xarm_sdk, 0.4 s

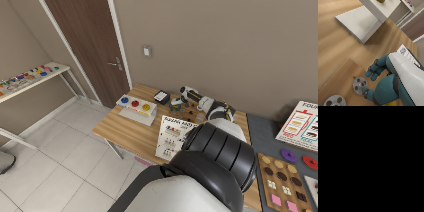R 339 -610 57, 0 0 -100, 91 41 0, 22, tips 15 28 124, 23 66 125, 6 65 125, -10 40 66, -22 39 59. Base. Head -49 47. Camera 43 -67 757, 45 -51 -73, -75 -66 0
arm.set_servo_cartesian([338.8, -609.7, 57.4, 179.8, -0.2, 114.4])
arm.set_gripper_position(198)
arm.move_thumb(14.6, 28.2, 124.2)
arm.move_index(23.5, 66.0, 125.4)
arm.move_middle(6.3, 65.2, 124.8)
arm.move_ring(-9.7, 39.8, 65.9)
arm.move_little(-21.5, 39.5, 59.4)
base.move(0.0, 0.0, 0.0)
head.move(-48.9, 46.8)

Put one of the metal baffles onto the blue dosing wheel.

arm.set_servo_cartesian([338.8, -610.2, 52.8, 179.9, -0.1, 114.3])
arm.set_gripper_position(196)
arm.move_thumb(14.7, 28.4, 124.3)
arm.move_middle(6.3, 65.3, 124.8)
arm.move_ring(-9.7, 39.9, 66.1)
arm.move_little(-21.4, 39.5, 59.4)
base.move(0.1, 0.0, 0.0)
